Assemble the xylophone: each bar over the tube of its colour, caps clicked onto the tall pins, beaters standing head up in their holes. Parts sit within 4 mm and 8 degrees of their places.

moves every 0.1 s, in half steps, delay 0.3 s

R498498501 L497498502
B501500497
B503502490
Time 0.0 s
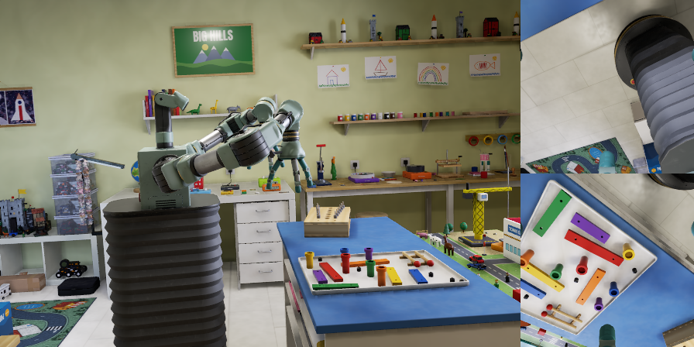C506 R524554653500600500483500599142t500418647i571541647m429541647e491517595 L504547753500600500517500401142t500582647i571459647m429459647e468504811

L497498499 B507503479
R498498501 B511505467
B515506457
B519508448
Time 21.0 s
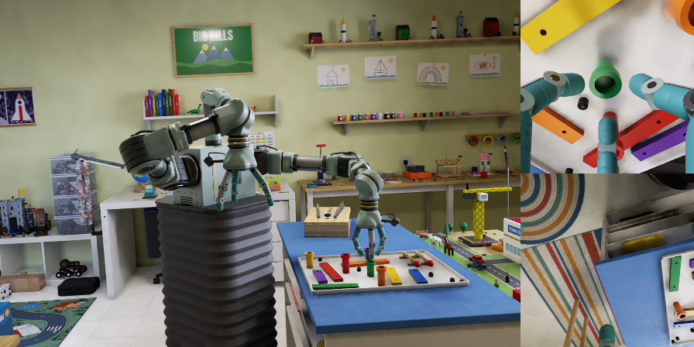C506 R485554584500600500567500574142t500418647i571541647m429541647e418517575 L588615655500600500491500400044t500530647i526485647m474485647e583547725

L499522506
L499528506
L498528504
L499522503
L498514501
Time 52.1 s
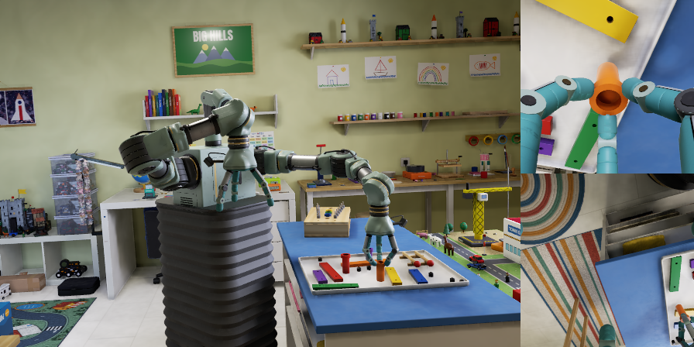C506 R485554584500600500567500574142t500418647i571541647m429541647e418517575 L590613634500600500576500436028t500522646i518490646m481489646e577539706

L491478647
L491478647501498502500
L491480647
L491480647
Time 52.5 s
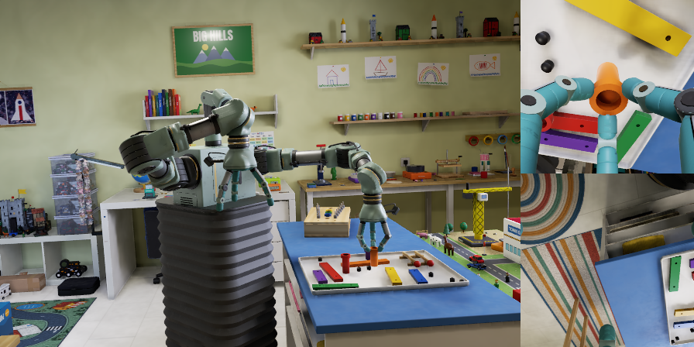C506 R485554585500600500567500574142t500418647i571541647m429541647e418517575 L590608657500600499577499436027t500522646i518490646m481489646e584535730

L491480644
L491480644
L491480644503498501500
L491480647
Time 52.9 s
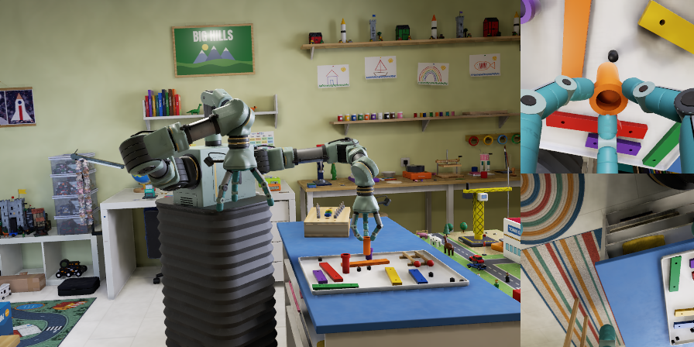C506 R485554584500600500567500574142t500418647i571541647m429541647e418517575 L589605682500600499577499436027t500522646i518490646m481489646e584533755

L489480645
L489480645500498500500
L491478644
L491478644i492506496m507506497
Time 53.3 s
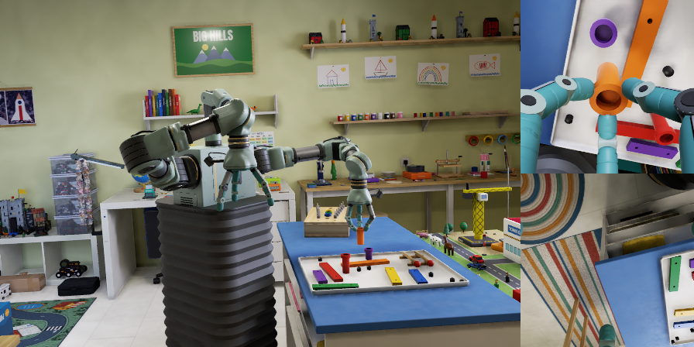C506 R485554585500600500567500574142t500418647i571541647m429541647e419517575 L588602706500600500578500437027t500522646i518490646m481489646e578534778

L491480644
L489480645503498501500
L491480644
L490480642
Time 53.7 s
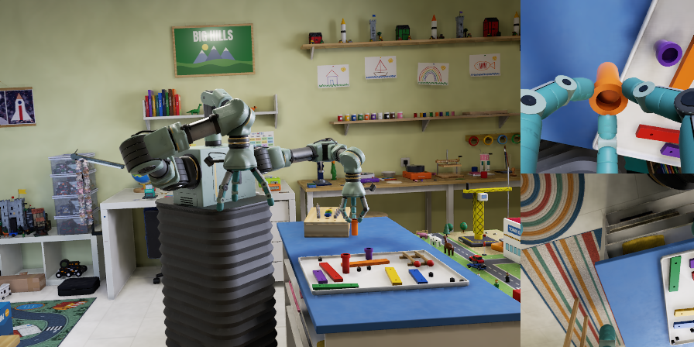C506 R485554585500600500567500574142t500418647i571541647m429541647e419517575 L587599730500600499578499438028t500523646i518490646m481490646e565538800

L490480642500498500500
L489480645e401536567
L489478645e404526558
L489478645e408512550
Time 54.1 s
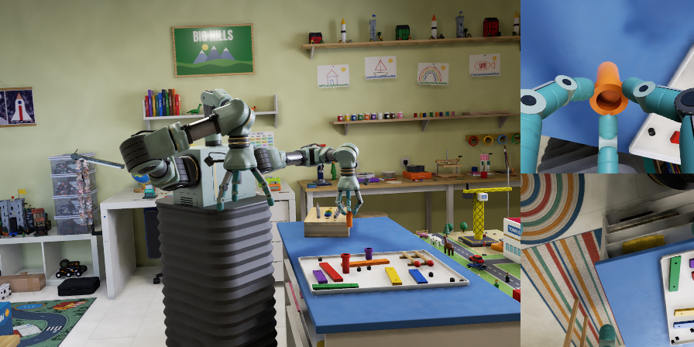C506 R485554585500600500567500574142t500418647i571541647m429541647e419517575 L586596754500600500579500438028t500523646i518490646m481490646e549546816

L490478642e415498543
L491480644503498501500e423490536
L491478644e428486529
L489478645
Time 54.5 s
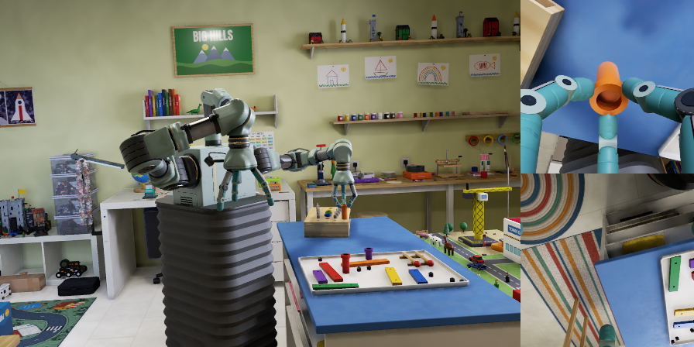C506 R485554585500600500567500574142t500418647i571541647m429541647e419517575 L585593781500600499579499439028t500523646i518490646m481490646e532549826

L489478645
L488480643502498499500
L490478642e462472511
L490478642e470474509
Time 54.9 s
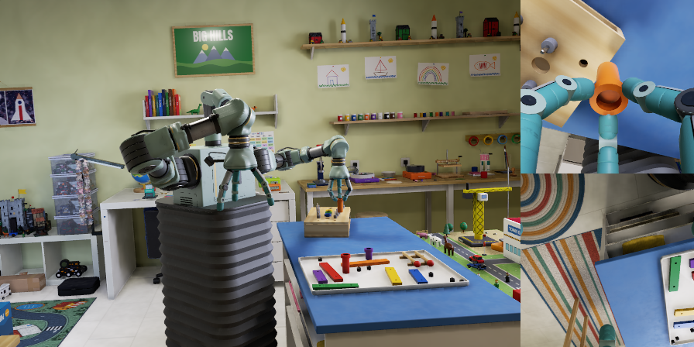C506 R485554585500600500567500574142t500418647i571541647m429541647e419517575 L584590802499600499580500440028t500523646i518490646m481490646e520546831

L490478642
L489480645
L488482643
L491490644502498499500t500492497i493507497m508505497
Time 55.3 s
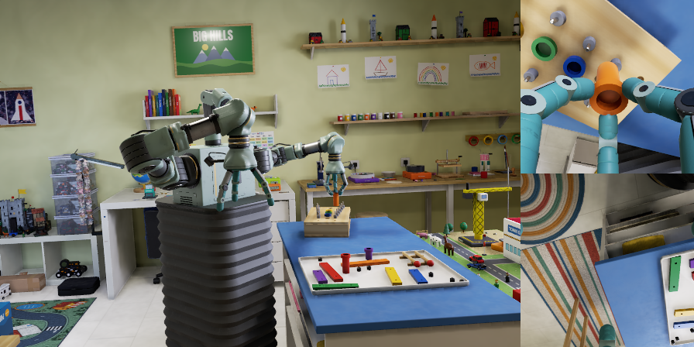C506 R485554585500600500567500574142t500418647i571541647m429541647e419517575 L583587826500600499580500441028t500523646i518490646m481490646e514541833

L491504639e528486491
L492534624e537510490
L490564603e539530490
Re504500499 L494576567e530542491
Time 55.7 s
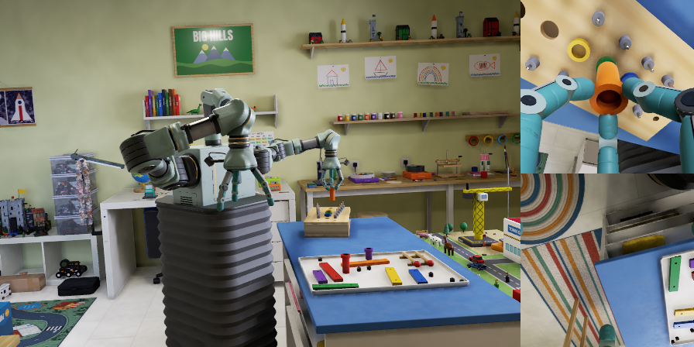C506 R485554585500600500567500574142t500418647i571541647m429541647e419517575 L582585850500600499581500441028t500523646i519490646m481490646e516536832

L495570535
L498544511
hold
L497504499
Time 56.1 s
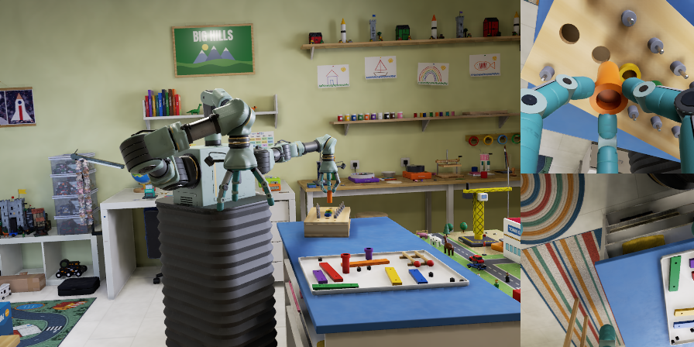C506 R485554585500600500567500574142t500418647i571541647m429541647e419517575 L581595866500600499581500441028t500523646i519490647m482490646e521541831

Li491506496
hold
hold
hold
